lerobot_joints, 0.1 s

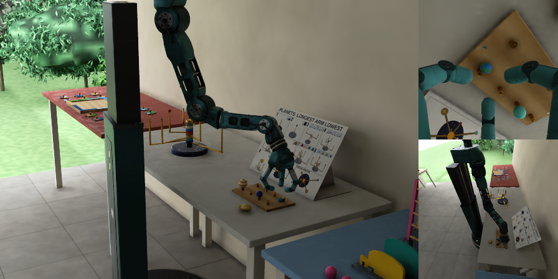R joints 44 14 76 -15 -53 -156, 382 -325 57, -1 0 -100, -45 89 1, 44, tips 0 -30 136, 26 15 137, -26 15 136. Torso joints 772. Base. Camera -468 -1933 769, 32 90 -28, 94 -34 0
{"j1.pos": 44.1, "j2.pos": 14.0, "j3.pos": 75.8, "j4.pos": -15.3, "j5.pos": -52.8, "j6.pos": -155.8, "grip.pos": 30, "thumb_x.pos": 0.0, "thumb_y.pos": -30.3, "thumb_z.pos": 136.3, "index_x.pos": 26.3, "index_y.pos": 15.2, "index_z.pos": 136.7, "middle_x.pos": -25.9, "middle_y.pos": 14.9, "middle_z.pos": 136.2, "t1.pos": 772.2, "forward.pos": 0.0, "left.pos": 0.0, "turn_left.pos": 0.0}

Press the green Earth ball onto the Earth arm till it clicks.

{"j1.pos": 44.2, "j2.pos": 14.2, "j3.pos": 73.4, "j4.pos": -15.2, "j5.pos": -50.1, "j6.pos": -155.9, "grip.pos": 30, "thumb_x.pos": 0.0, "thumb_y.pos": -30.5, "thumb_z.pos": 137.1, "index_x.pos": 26.5, "index_y.pos": 15.1, "index_z.pos": 136.6, "middle_x.pos": -25.9, "middle_y.pos": 15.0, "middle_z.pos": 136.1, "t1.pos": 772.2, "forward.pos": -0.1, "left.pos": 0.0, "turn_left.pos": 0.0}
